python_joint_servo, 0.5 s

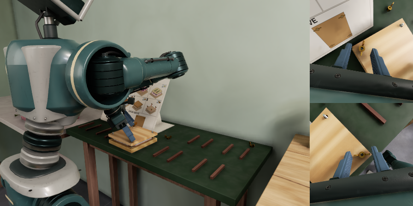R joints 92 2 -115 127 -111 97 163, 290 -54 69, 38 -31 -87, -58 -81 3, 43. L joints 86 47 -113 126 -140 44 55, 418 74 69, 43 -43 -79, -71 -70 0, 43. Torso joints 406. Base. Camera -314 -694 434, 74 62 -25, 64 -77 -2
right.servo_j([1.611, 0.041, -2.015, 2.215, -1.937, 1.693, 2.842])
right.gripper.move(0.043)
left.servo_j([1.496, 0.815, -1.964, 2.195, -2.439, 0.775, 0.962])
left.gripper.move(0.043)
torso.move(0.406)
base.move(0.000, 0.000, 0.000)

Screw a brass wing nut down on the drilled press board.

right.servo_j([1.638, 0.262, -1.972, 2.265, -1.900, 1.435, 2.402])
left.servo_j([1.661, 0.586, -2.021, 2.005, -1.885, 0.943, 0.732])
torso.move(0.409)
